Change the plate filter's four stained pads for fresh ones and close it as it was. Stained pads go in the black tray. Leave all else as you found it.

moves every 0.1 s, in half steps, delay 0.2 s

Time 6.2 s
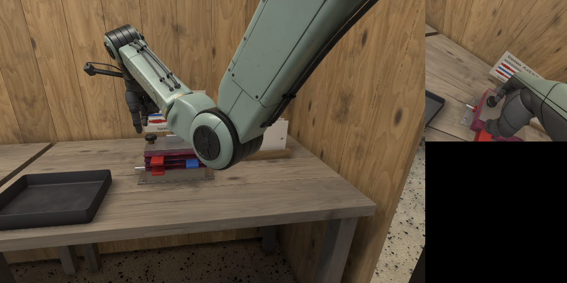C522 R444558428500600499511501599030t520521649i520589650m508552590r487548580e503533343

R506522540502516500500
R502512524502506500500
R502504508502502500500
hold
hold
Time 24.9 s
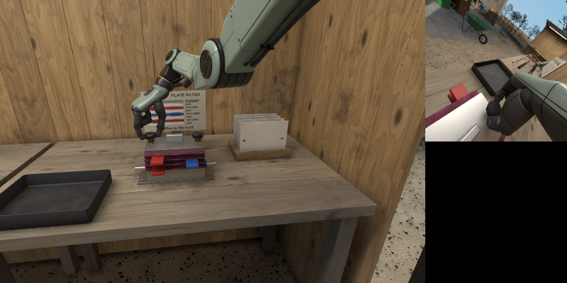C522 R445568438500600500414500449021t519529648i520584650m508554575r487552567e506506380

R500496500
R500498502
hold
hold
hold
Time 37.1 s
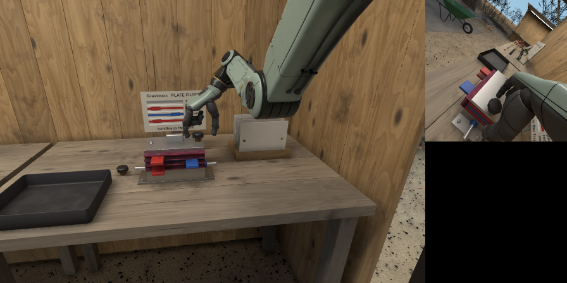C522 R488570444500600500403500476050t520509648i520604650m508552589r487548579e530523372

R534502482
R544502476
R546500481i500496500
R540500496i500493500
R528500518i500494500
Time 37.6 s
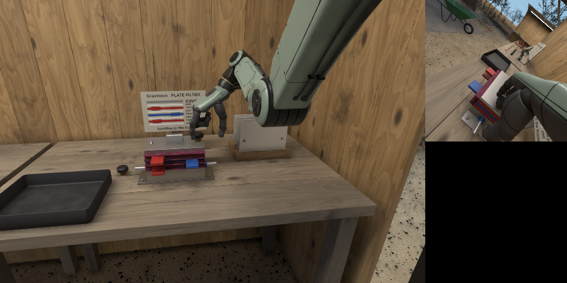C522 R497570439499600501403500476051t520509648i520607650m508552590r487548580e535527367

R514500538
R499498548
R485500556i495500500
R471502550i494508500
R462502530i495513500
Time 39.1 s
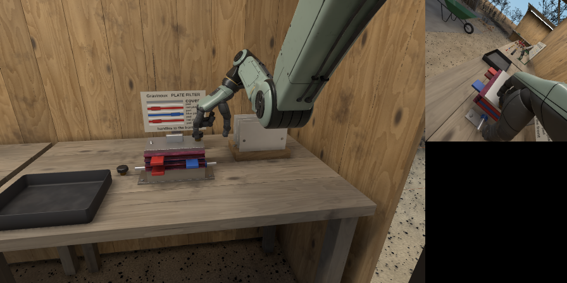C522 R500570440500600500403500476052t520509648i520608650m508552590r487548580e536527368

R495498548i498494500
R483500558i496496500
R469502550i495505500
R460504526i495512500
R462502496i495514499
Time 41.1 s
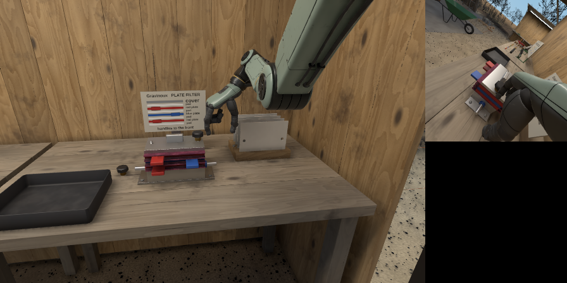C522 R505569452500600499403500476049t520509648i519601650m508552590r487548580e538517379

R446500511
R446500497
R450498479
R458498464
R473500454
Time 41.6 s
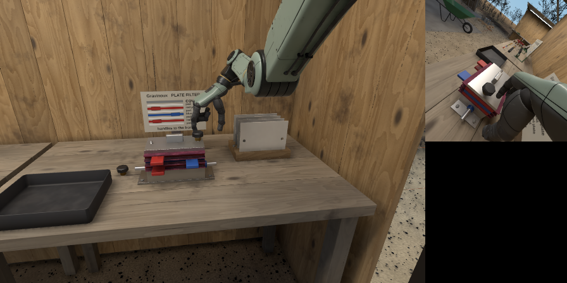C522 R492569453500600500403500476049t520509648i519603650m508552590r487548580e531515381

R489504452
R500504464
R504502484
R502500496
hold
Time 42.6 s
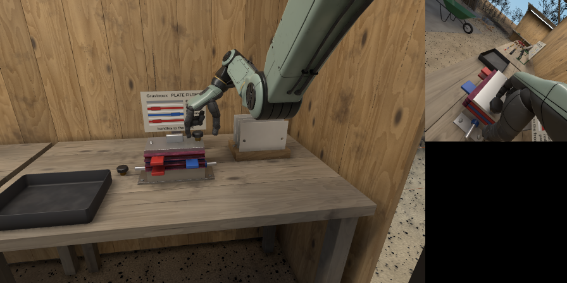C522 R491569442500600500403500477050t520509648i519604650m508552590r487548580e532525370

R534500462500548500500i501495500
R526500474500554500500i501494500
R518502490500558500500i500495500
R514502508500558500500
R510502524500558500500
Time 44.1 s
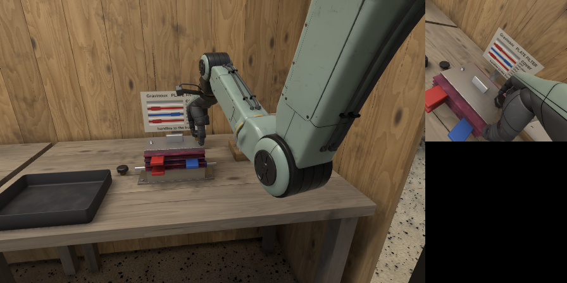C522 R482569432499600500476500597055t520509648i518614649m508552590r487548580e529544331

R498500484500558500500i501490500
R516502490500558500500i499493500
R528502496498560498500i498497500
R530504506498560498500i497505500
R518504520498560500500i496510500
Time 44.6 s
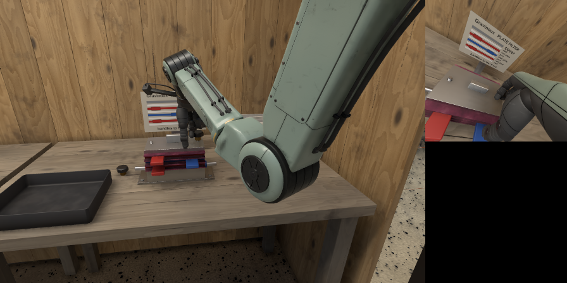C522 R481568427500600501530499596044t520509648i522591650m508552590r487548580e523543331

R510504526498550500500i497514500
R514502518498526498500i498515500
R518502514i499511500
R518500528i501503500
R506498544t499504500i501496500
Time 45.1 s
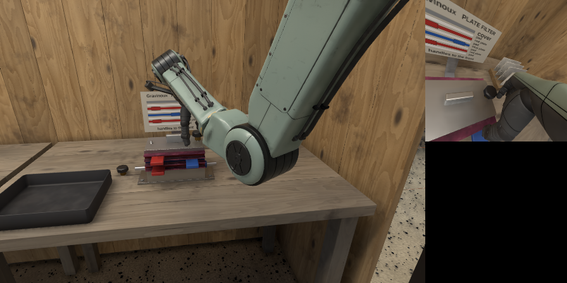C522 R487569431500600500560500580051t520509648i518606650m508552590r487548580e519540337

R487498552t500508500i502491500
R480500544t500511500i501489500
R488500522t500505500i500489500
Rt500503500i500495500
R502498496t500499500
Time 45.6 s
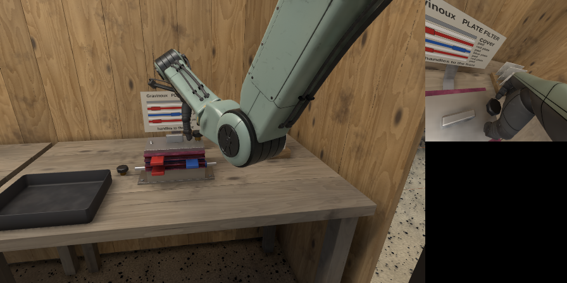C522 R485569442500600500560500580036t519518649i520595650m508552590r487548580e515536346

Rt501511499i501489499m500500498r500500498
Rt500501500i500498500m499500500r500500501
Rt500504500i500495500r499500500
R496502500t500497500i500502500m500500501r500500501
Rt500498500
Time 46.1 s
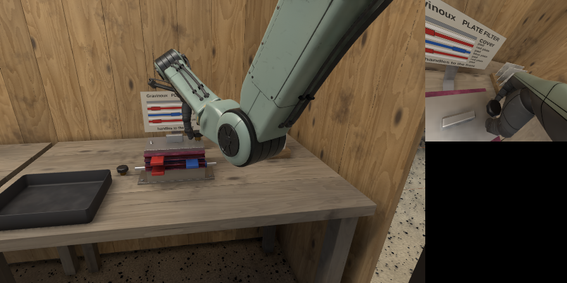C522 R485569442500600500560500580030t519522648i520590650m508552589r487548580e515536345

Ri500502500
R500502500
hold
R500500500t500501500
R502498502500506500500t500504500i500496500
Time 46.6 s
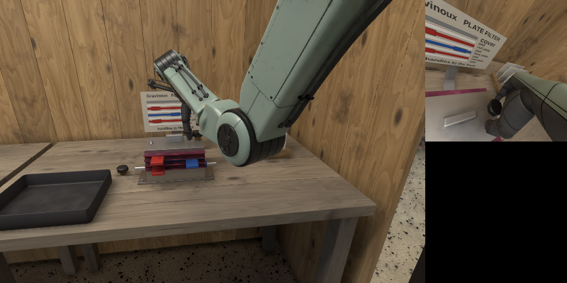C522 R485569442500600500560500580032t519521648i520592650m508552590r487548580e515536345

R504498504500514500500t500508500i500492500
R504498504500516500500t500510500i500490500
R502500504500516500500t500510500i499500500
R502502502500510500500t500498500i500498500
Rt501505498i501491498m500500498r500500498
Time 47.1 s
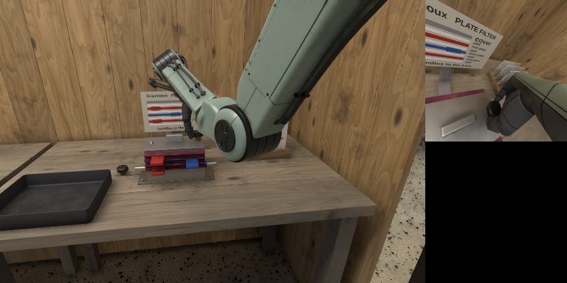C522 R485569443500600500569500573022t519529649i520587650m508552590r487548580e513534348

R502502500t502514496i503482496m500499496r500500496
Rt502521495i503479495
Rm500500496r500500496
Rt502522495i503479495m500500496r500500497
Rm500500496r500500497
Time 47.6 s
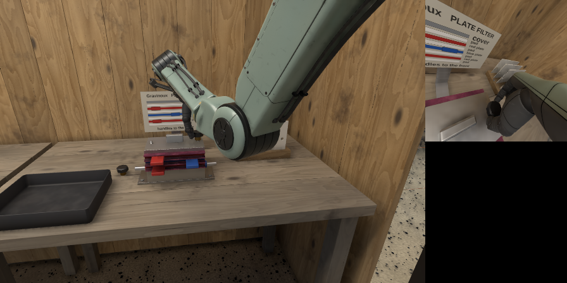C522 R486569443500600500570500572020t519529648i520584650m508552585r487549575e513534348

Rm500500496r500501497
Rm500500496r500501497
hold
R500500500500484500500m500501497r500501497
R500500500500464500500
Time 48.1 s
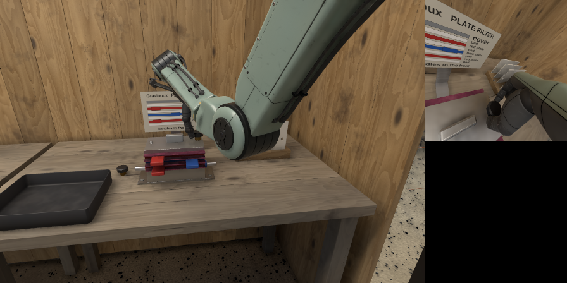C522 R486569443500600500570500572020t519529648i520584650m508552579r487550571e513534348

R500500500500450500500
R500500500500444500500m500501498r499502498
R500500500500440502500
R500500500500438502500
R500500500500440500500
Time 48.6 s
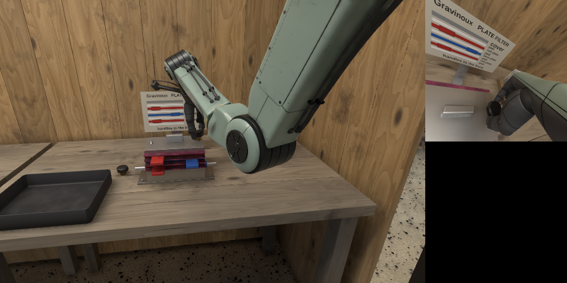C522 R486569443500600500530500596020t520529648i520584650m508554576r486552567e521539342

R500500500500442500500
R500500500500442502500
R500500500500444502500
R498500500500444502500
R498500500500444500500
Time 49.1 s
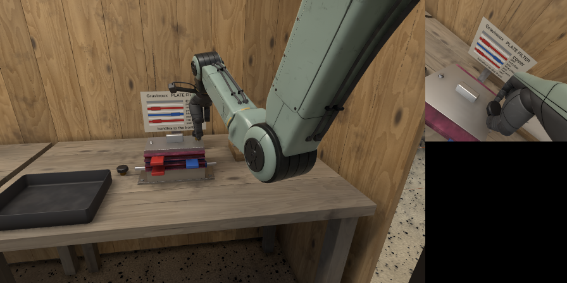C522 R486569443500600500474500596020t520529648i520584650m508554575r486552567e528541340

R498500500500444500500
R498500500500442502500
R498500500500440502500
R498500500500440500500
R498500500500440500500
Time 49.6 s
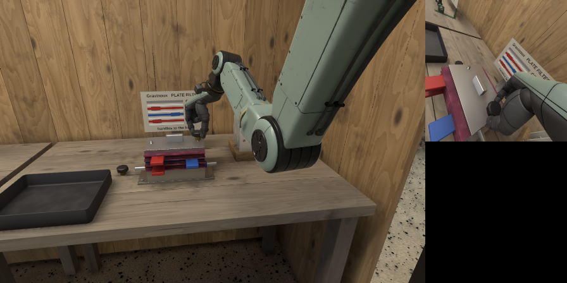C522 R486569443500600500427500568021t519529648i520584650m508554575r486552567e531539346

R498500500498440500500
R498500500498440500500
R498500500500438500500
R498500498500438500500
R498500498498440500500
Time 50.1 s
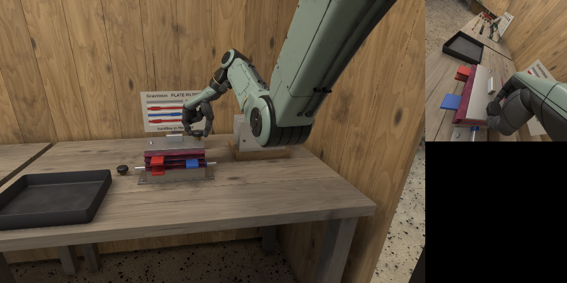C522 R486569443500600501401500516021t520529648i520584650m508554575r486552567e531531360

R498500498498446500500
R498500498498454500500
R498496498500472500500
R498492498
R498490498
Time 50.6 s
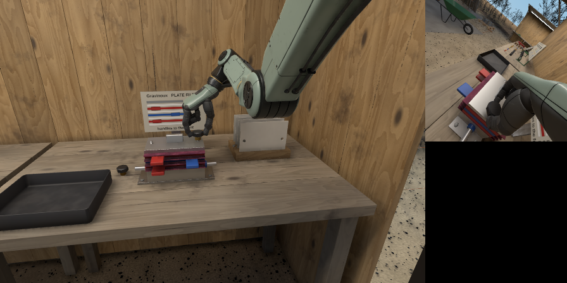C522 R486569443500600500404500471021t520529648i520584650m508554575r486552567e529522373

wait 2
R500496498
R500500498t500517496i502484496
R498500498t500506499i501495499
Rt500499500i500501500
hold
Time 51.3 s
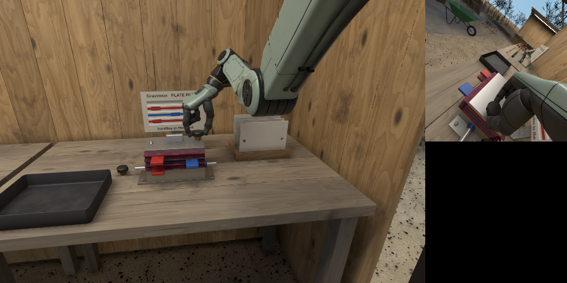C522 R486569443500600500404500471022t520528649i520584650m508554575r486552567e529522373

Rt501500500i500501500
Rt501500500i500501500
R500500500500502500500t500498500i500503500
R500500500500520500500t500495500i500505500m500499504r500498504
R500500500500542500500t500495500m500499507r500499506
R502500498500554500500t500497500m500500507r500499506
R502498498500560500500m500500507r501499507
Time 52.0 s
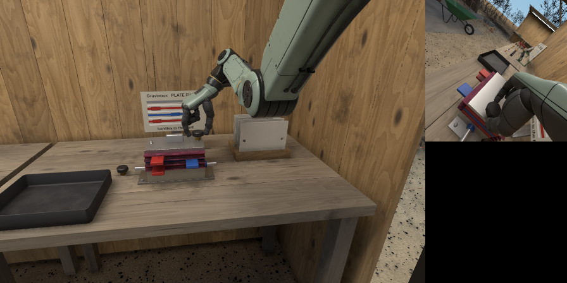C522 R485569443500600500402500482029t520523649i520589650m508553578r486551569e530526368

R500500498500564500500m500500507
R498500500500564500500t500501500r500498505
R498500500500562500500m500500503r500499503
R500500500502562500500
R500500498502564500500m500500501
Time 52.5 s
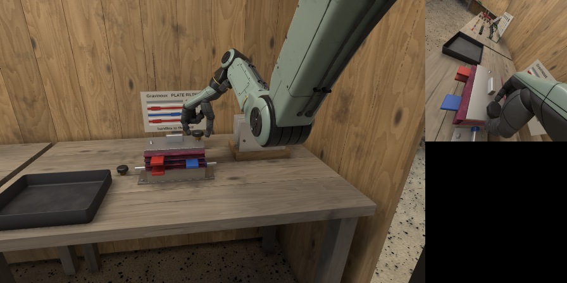C522 R486569443500600499408500540031t520521649i520590650m508553588r486549578e531536353

R500500498500564500500t500502500i500499500
R500502498500560500500t500505500i500495500
R500502500500558498500t500509500i500492500
R498502500500552498500t499511500i500490500
R498502500500544500500t500501500i500499500
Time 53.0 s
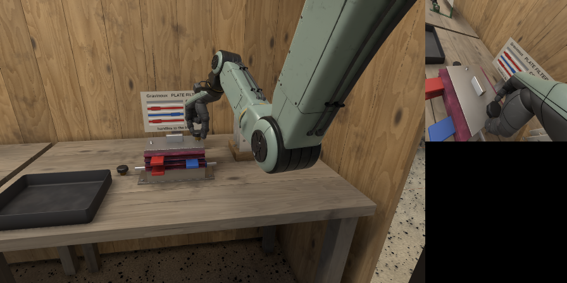C522 R486569443499600500447500585026t520525649i520588650m508553589r487549579e529540342

R500502500502526500500t501507498i501492498m500500498r500500498
R500502500t503516495i502483495m500499496r500500496
Rt503521494i503479494
Rm500500496r500500497
Rt503522494i503478494m500500496r500500497
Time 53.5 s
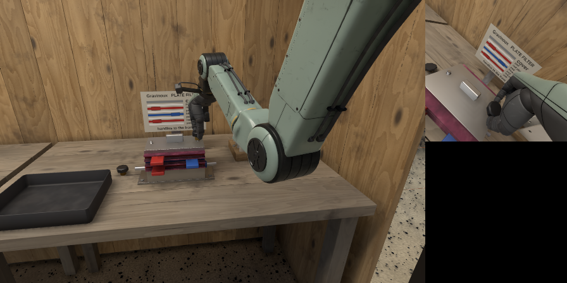C522 R486569443499600501471499596020t519529648i520584650m508552587r487549576e528541339

R500500500500496500500m500500496r500500497
R500500500498480500500t503522495m500500496r500501497
R500498500498460500500m500500496r500501497
R500500500500448500500
R500500500500442500500m500501497r500501497
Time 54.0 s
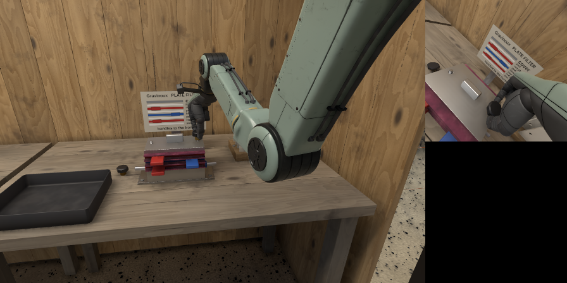C522 R486569443500600500461500592019t520529648i520583649m508552580r487549572e529541341

R500500498500438500500
R500500500500438500500
R500500500498438500500m500501498r500501498
R500500500498436500500
R500500500500436502500
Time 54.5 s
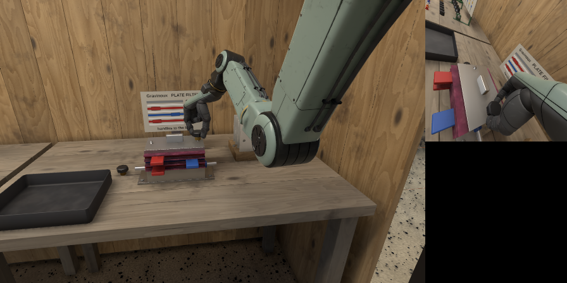C522 R486569443501600500417500556020t520529648i520583649m508553577r487551568e531536351

R500498500500436502500
R500498500500436500500
R500500500500438500500
R500500500498446500500
R500498500498456500500
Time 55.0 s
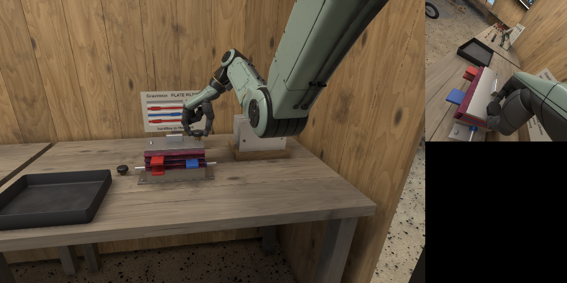C522 R486569443500600501400500497020t520529648i520583649m508554575r487551567e530527367

R498494500500476500500
R498490500500492500500
R500492498
hold
hold
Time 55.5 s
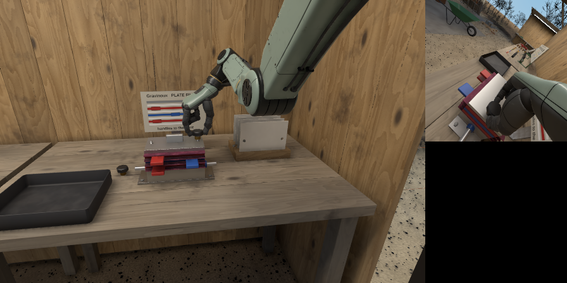C522 R486568443499600500405500470020t520529648i520583649m508554575r487551567e529522373

hold
hold
hold
R502498498
hold
hold
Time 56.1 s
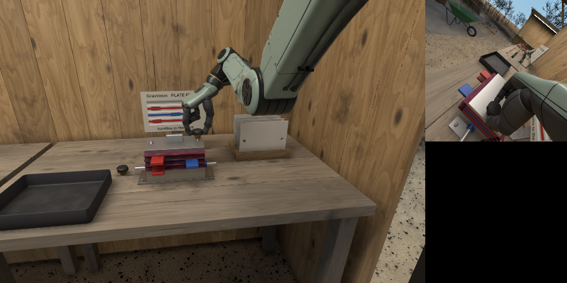C522 R486567443500600500404500471020t520529648i520583649m508554575r487551567e529522373

hold
R500482500
R500464500
R508458502500506500500
R516464506500512500500
R528480514500522500500
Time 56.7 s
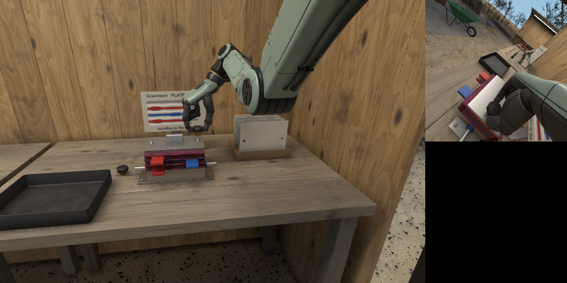C522 R486562443500600500404500471020t520529648i520583649m508554575r487551567e529521373

R536500520500534500500
R542520526500546500500
R542534528500556500500
R540544528500560500500
R536550528502560500500
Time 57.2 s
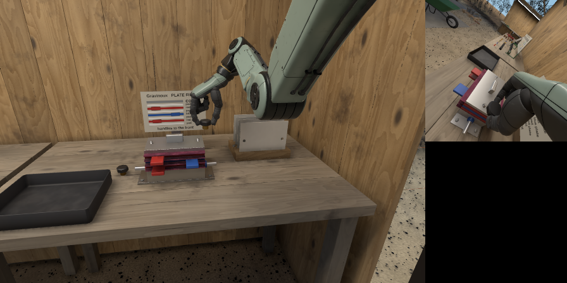C522 R495562448500600500400500503020t520529648i520583649m508554575r487551567e535526369

R532554528502560498500
R528558528502562498500
R524560526502562500500
R522562522502560500500
R520560522502556498500
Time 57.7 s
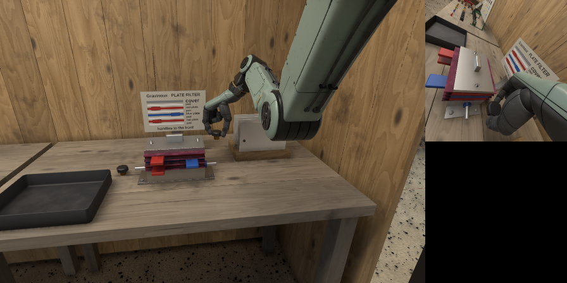C522 R504576456500600499418500558020t520529648i520583649m508554575r487551567e537534358

R516558520502552498500
R512558516502538498500t501523494
R508560512502524498500
R504554506502512500500
R500546502
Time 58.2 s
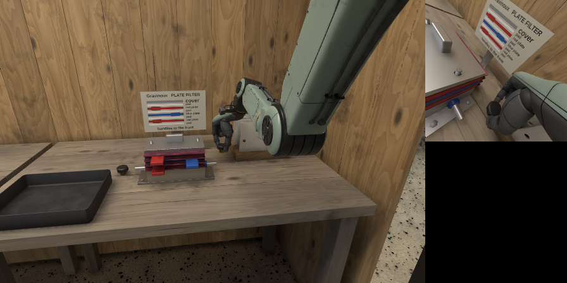C522 R509593462500600499452501588020t520529648i520583649m508554575r487551567e536536352

R500534500
R500520498t501517496i502484496
R500510498t500506499i501494499
Rt500499500i500501500
hold
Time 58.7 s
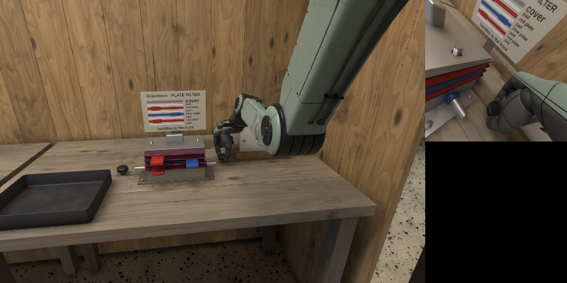C522 R509602462500600500455500589021t520529648i520583649m508554575r487551567e536536352

R500500500t500499500
Ri500501500
Rt500497500i500502500
Rt500493500i500507500m500499504r500499504
Rm500498508r500498506
Rt500496500i500504500m500498509r500499508
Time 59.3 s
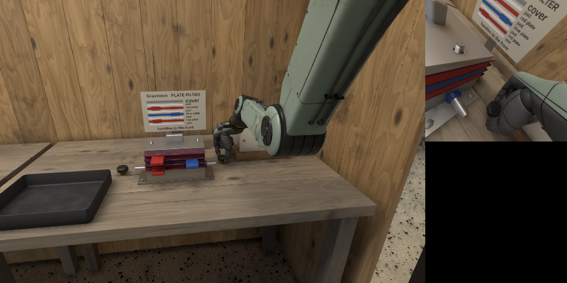C522 R509603462500600500455500589027t519524649i520588650m508554576r487551568e536536352

Rt500499500m500499508r500499507
R500496500m499500506r500499506
R500478500r500499504
R500458500m500501503
R500438500500506500500
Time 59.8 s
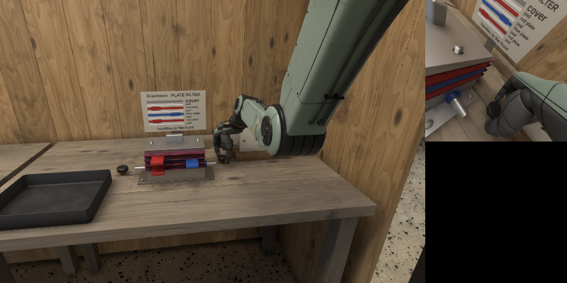C522 R509601462500600500455500589032t519520649i520592650m508552588r487549578e536536352

R498422500500512500500r500500501
R498408500500516500500
R500404500498520500500
R500422500498516498500
R500448500498510498500
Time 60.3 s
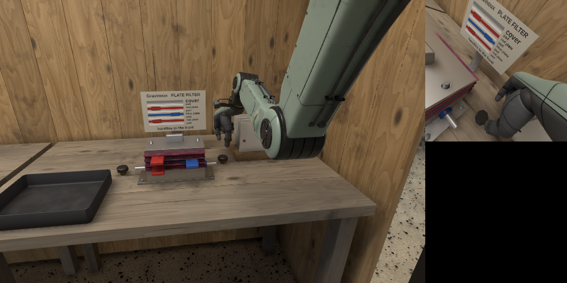C522 R509579462499600501466499594033t519520649i520592650m508553590r487549580e535537351

R498476500498506500500
R498492502
R500500500500500500500
hold
hold
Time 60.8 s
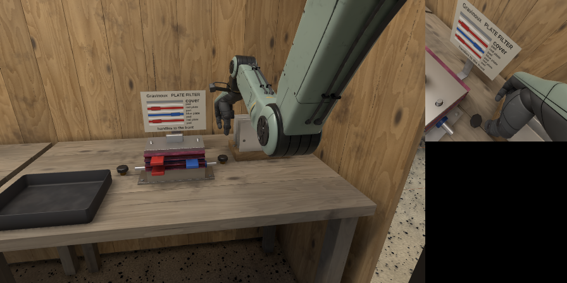C522 R509572462500600500471500596033t519520649i520592650m508553590r487549580e534536352

Rt500493501i500510499m499501505r500500501
Rt498472499i502526496m498515526r499501515
Rt499453491i505551484m497555545r497529547
Rt498449480i507548481m498586534r495582550
Rt501465481m499586509r497601524
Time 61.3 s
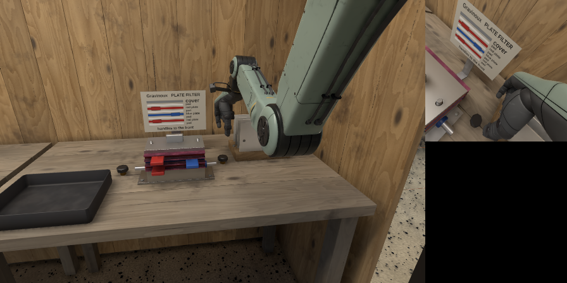C522 R509572462500600500471500596081t518494648i521619645m506569619r486551600e534536352

Rt498482485i503516489r500576496
Rt502493492m500522491r502529491
Rr501512494
R498498500t502501500i500498502m500499502r500503500
R490486496t500506504i500494506m500494506r500498503
